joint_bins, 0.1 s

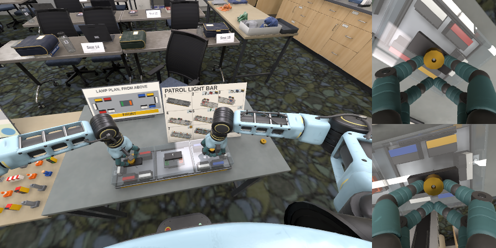R joints 65 52 -90 117 68 -80 167, 386 -169 963, 0 0 -100, -18 -98 0, 24, tips 18 -21 131, 19 20 131, -19 7 127, -19 -7 126. L joints 77 54 -101 112 -106 74 -169, 413 202 964, 0 0 -100, -64 77 0, 25, tips 19 20 132, 19 -21 131, -19 -7 127, -19 6 127. Torso joints 838. Base. Camera 128 -10 1530, 60 -9 -79, -15 -99 0

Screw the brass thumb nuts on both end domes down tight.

130 130 126 128 129 130 88 72 128 126 128 128 130 128 128 129 128 128 126 128 125 131 131 130 127 129 168 74 128 130 127 128 126 128 128 126 128 128 130 128 128 128 128 128
